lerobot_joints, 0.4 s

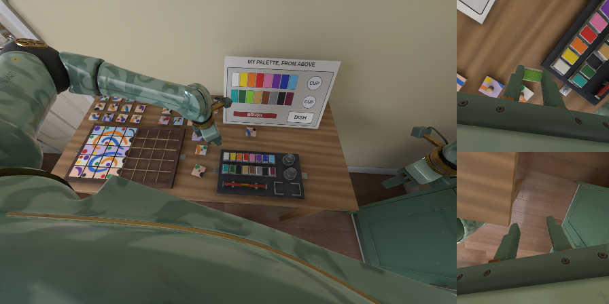R joints 74 71 -88 104 104 -88 21, 420 -397 106, 0 -1 -100, 64 -77 1, 44. L joints 80 47 -106 115 80 -68 43, 414 164 67, 15 -18 -97, -78 -62 -1, 29. Torso joints 366. Base. Camera 117 20 583, 44 15 -88, 31 -95 0
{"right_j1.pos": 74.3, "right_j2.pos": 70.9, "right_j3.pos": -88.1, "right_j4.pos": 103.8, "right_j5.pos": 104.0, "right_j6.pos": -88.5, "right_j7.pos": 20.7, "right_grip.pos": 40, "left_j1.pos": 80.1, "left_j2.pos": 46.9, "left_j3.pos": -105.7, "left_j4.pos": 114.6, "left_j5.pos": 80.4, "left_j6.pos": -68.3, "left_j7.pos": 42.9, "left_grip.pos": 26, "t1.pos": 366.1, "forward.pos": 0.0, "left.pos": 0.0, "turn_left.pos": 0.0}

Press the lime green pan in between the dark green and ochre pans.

{"right_j1.pos": 74.5, "right_j2.pos": 71.0, "right_j3.pos": -88.1, "right_j4.pos": 104.0, "right_j5.pos": 104.1, "right_j6.pos": -88.6, "right_j7.pos": 20.8, "right_grip.pos": 40, "left_j1.pos": 79.4, "left_j2.pos": 33.9, "left_j3.pos": -108.0, "left_j4.pos": 118.5, "left_j5.pos": 79.0, "left_j6.pos": -71.3, "left_j7.pos": 39.9, "left_grip.pos": 0, "t1.pos": 365.2, "forward.pos": 0.0, "left.pos": 0.2, "turn_left.pos": 0.0}
